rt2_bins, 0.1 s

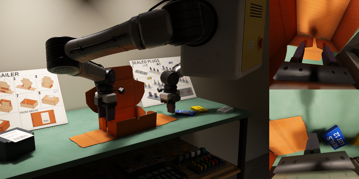R 371 -329 31, -2 -7 -100, -28 -96 8, 0. L 485 48 83, 0 0 -100, -96 28 0, 53. Base. Camera -285 900 442, 57 -79 -21, -81 -58 -2

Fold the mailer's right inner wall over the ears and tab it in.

0 127 129 125 128 128 128 254 128 128 128 128 128 128 109 128 128 128
